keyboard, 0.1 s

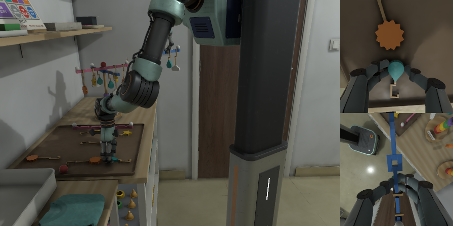R -26 158 1550, 0 100 -1, -78 1 62, 2, tips 0 -10 145, 12 8 147, -12 9 146. L -265 549 1014, 0 100 -2, 15 2 99, 31, tips 0 25 145, 12 -23 147, -12 -23 147. Base. Camera 1390, -1 33 94, 100 2 0

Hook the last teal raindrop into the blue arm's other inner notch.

R> x2 L> x17 thumb 0 -2 0 index 0 1 0
